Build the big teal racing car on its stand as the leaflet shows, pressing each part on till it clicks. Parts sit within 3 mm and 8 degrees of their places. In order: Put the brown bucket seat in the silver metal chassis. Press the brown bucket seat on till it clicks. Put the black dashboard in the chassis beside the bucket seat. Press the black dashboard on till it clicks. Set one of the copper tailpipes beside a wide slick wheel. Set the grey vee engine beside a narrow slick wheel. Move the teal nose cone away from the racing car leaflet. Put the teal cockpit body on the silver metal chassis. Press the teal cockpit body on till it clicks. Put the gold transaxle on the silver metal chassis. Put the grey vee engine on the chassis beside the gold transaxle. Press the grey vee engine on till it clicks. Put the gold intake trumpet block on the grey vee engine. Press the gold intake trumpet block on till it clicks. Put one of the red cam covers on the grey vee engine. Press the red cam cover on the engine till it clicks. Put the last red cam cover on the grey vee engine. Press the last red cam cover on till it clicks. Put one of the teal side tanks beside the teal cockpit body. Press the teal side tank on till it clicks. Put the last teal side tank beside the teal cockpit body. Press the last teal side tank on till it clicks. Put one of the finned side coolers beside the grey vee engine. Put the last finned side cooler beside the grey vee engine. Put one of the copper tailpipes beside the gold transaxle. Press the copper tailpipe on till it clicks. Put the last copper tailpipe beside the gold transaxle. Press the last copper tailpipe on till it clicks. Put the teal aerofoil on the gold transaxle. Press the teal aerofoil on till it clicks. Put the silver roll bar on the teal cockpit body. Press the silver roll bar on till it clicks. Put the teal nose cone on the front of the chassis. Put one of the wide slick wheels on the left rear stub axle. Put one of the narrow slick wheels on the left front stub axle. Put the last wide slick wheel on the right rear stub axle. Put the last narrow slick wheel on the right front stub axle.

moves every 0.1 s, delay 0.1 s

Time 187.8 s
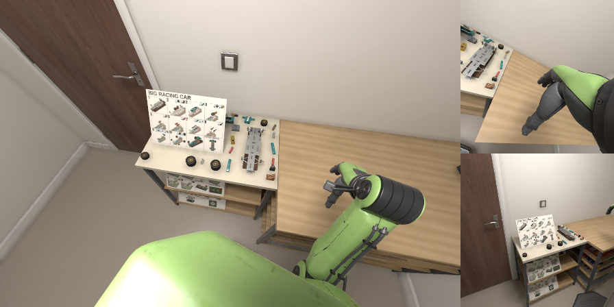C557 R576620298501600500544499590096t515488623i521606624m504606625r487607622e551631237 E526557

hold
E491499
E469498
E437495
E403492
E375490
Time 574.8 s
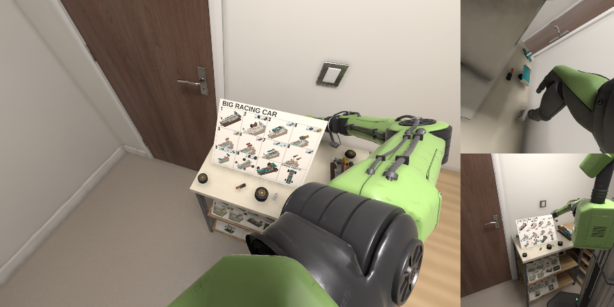C552 R586646399505589546414480547029t515517624i515577626m507544574r490540566e598568309 E462552

R506499514504510496500
R504499510503508497500
R503499507502506498500
hold
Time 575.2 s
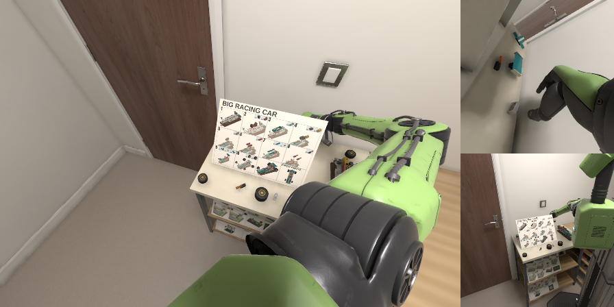C552 R589646405516586549420482557029t515517624i515577626m507544574r490540566e597568309 E462552

R501500501
hold
hold
R500501500
R500505500
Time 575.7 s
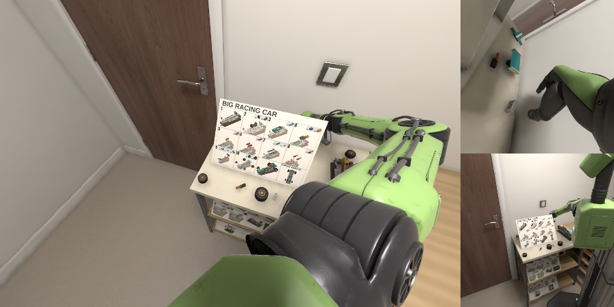C552 R589646405517585549421482558029t515517624i515577626m507544574r490540566e597568309 E462552

R500512500e500512500
R500521500e500520499
R500527500e500526498
R500529501e500528498
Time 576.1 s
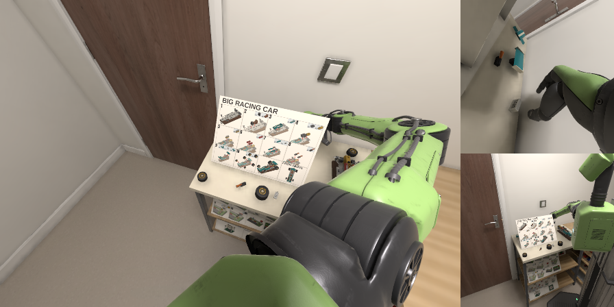C552 R589646405517585549421482558029t515517624i515577626m507544574r490540566e598570309 E462552

R499527501e500527498
R499523501e500523500
R500516502e499516503
hold
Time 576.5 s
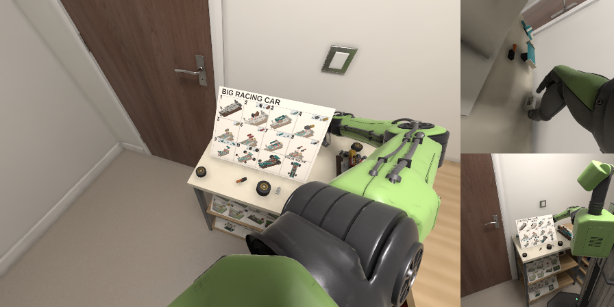C552 R589647405517585549421482558029t515517624i515577626m507544574r490540566e598570309 E462552

hold
hold
hold
hold
